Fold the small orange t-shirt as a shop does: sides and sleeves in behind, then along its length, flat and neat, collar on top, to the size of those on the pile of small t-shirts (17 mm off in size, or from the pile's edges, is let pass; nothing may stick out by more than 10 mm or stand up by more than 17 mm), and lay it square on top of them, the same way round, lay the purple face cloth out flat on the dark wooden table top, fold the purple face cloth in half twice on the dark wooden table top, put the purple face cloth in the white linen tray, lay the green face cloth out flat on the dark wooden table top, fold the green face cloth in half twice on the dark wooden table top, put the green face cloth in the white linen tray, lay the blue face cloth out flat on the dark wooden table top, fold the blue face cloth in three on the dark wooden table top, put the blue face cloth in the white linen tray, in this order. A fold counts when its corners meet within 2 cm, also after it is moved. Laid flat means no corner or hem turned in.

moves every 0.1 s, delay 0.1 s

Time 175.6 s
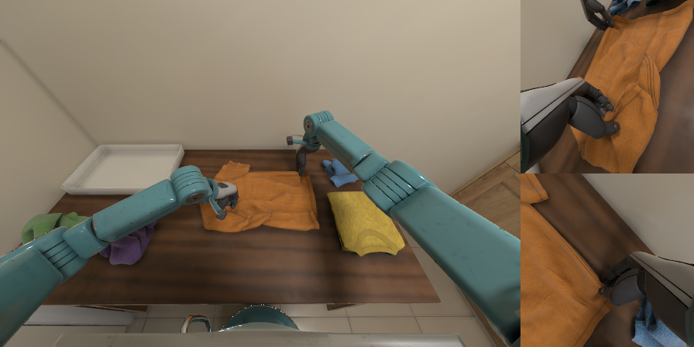C548 R541627362500587450501550587000t517544622i522557625m504553624e566567298 L473628324493599487452486413023t515472624i522434625m504435625e401586274 E500549

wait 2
Lt500499500i500501500
Lt501490497i499507498m501503499
Lt500498500i500502500m500502500
Lt500492498i500505498m500502499
Lt502482494i499512496m500506498
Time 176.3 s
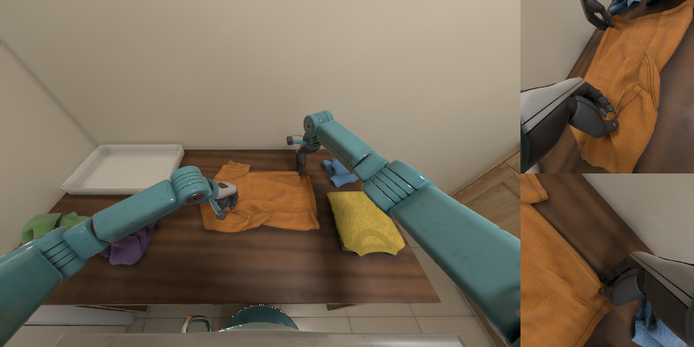C548 R541627362500587450501550587000t517544622i522557625m504553624e566567298 L473628324493599487452486413015t516467623i521438625m504437625e401585274 E500549

Lt500501500i499500500m500500501
Lt500495499i500503500m500503500
Lt501491497i500507498m500504499
Lt503478490i500515494m501509496
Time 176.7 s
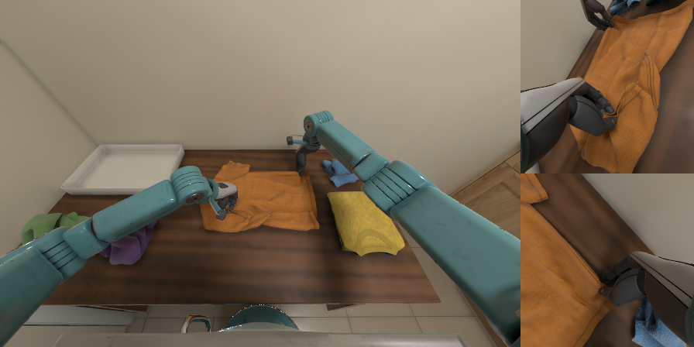C548 R541627362500587450501550587000t517544622i522557625m504553624e566567298 L473628324493599487452486413004t516460622i521443623m504440624e401585274 E500549

Lt503479490i499515494m501508497
Lt503476487i499518492m500507497
Lt504476487i499519492m500506498
Lt504475486i498520491m500507497
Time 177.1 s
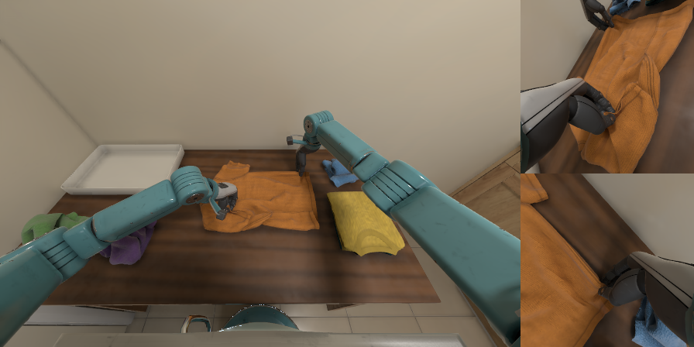C548 R541627362500587450501550587000t517544622i522557625m504553624e566567298 L473628324493599487452486413000t516455620i522445623m504446622e401585274 E500549

Lt504475486m500507497
Lt505474486i500521490m500508497
hold
Lt502473485i496521490m501506498
